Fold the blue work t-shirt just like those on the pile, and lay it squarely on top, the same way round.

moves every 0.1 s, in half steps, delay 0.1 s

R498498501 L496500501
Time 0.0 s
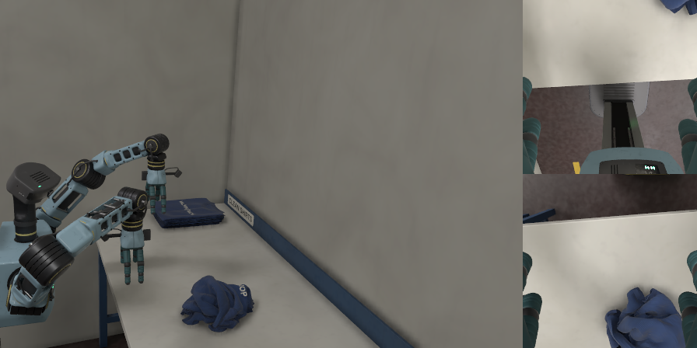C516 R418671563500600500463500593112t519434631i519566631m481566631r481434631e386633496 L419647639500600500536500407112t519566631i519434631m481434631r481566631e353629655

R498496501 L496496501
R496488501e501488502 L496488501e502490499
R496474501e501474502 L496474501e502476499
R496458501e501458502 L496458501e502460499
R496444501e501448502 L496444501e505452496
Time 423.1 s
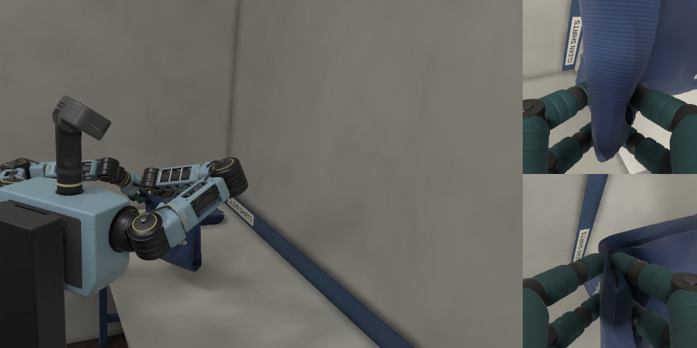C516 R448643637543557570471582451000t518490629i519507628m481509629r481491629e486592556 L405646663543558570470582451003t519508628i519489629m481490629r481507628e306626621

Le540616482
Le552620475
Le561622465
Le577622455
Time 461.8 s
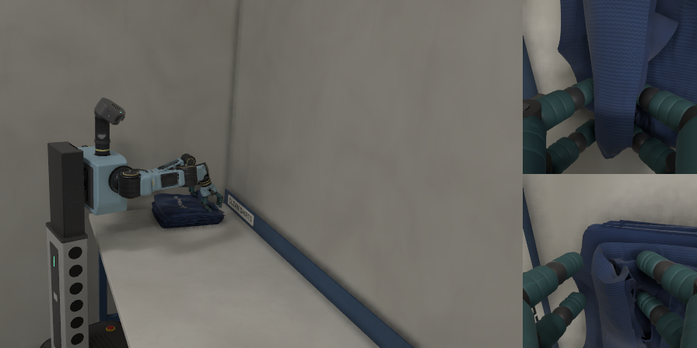C516 R457714826534593516416537460039t518473631i519528631m481530632r481472631e431650742 L433714871532593521415537462014t519516630i519486630m481486630r481513629e353683820

Rm500498500
Rm500498500 Li500499501r500502501
Rm500498500 Li500499501m500499501
Lt500501501
Rm500498500
Rm500498499 Li500499500m500499500r500502501
R499500498 Lt500506500i500493500m500493500r500508501
Lt500514500i500485500m500485500r500517501
Lt500517500i500481500m500481500r500520500
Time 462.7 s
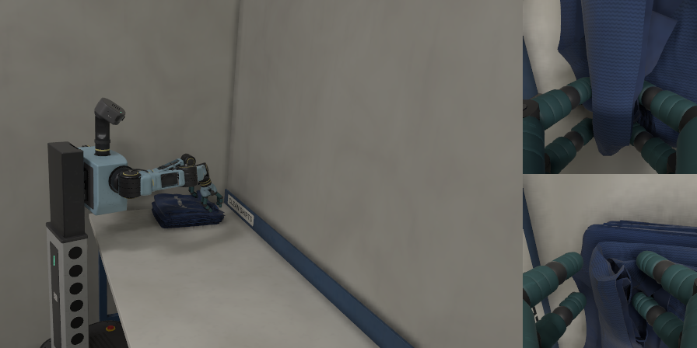C516 R457714826534593516416537461039t518473631i519528631m481526631r481472631e431650742 L433714871532593521415537462023t519520631i519481631m481481631r481517631e353683820

Lt500514500r500519500
Lt500510500r500516500
Rm500501500 Lt500508500r500514500
Lr500512500
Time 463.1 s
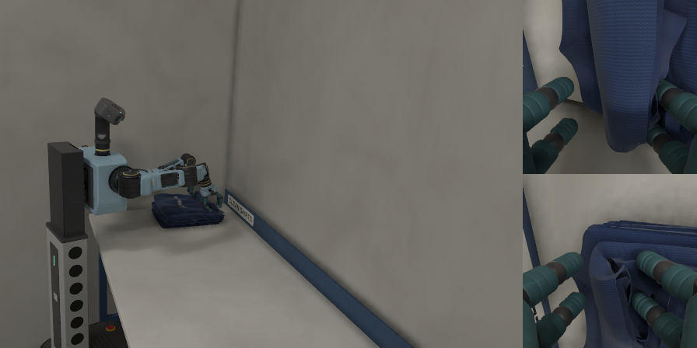C516 R457714826534593516416537461039t518473631i519528631m481526631r481472631e431650742 L433713871532592521415538462053t519535631i519465631m481465631r481533630e353683820

Lr500510500
Lt500505500r500506500
Rm500501501 Lr500504500
Lr500502500
Ri500499500 Lr500501500
Lr500500501
Rm500501500 Lr500499501
Lr500499501
Lr500498500
Lr500498500
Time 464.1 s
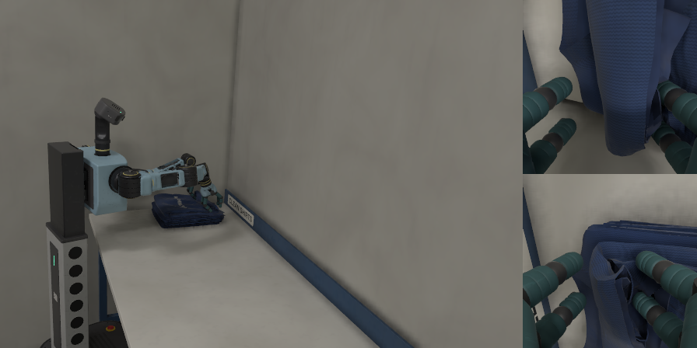C516 R457714826534593516416537461038t518473631i519527631m481527631r481472631e431650742 L433713871532593521415537462056t519536631i519464631m481464631r481538631e353683820

Lr500498500
Rm500502500 Lt500504501r500498500
Lr500498500
Lr500498500
L499500498
R500500500 L501496497r500498500
R501498502 L504494499500502500500
R501498502499500498500 L504492500
